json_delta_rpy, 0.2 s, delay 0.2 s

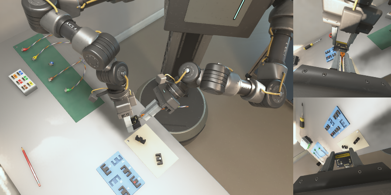R 531 -285 1038, 42 28 -86, -84 -23 -48, 44. L 499 -230 1052, 49 -67 -56, -85 -23 -47, 13. Camera 880 -272 1855, -49 5 -87, -5 100 8

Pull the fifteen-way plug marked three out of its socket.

{"right": {"grip": 0.31}, "left": {"position": {"x": -0.4, "y": 1.8, "z": 0.9}, "rotation": {"roll": -0.4, "pitch": 1.3, "yaw": 0.8}, "grip": 0.00}}
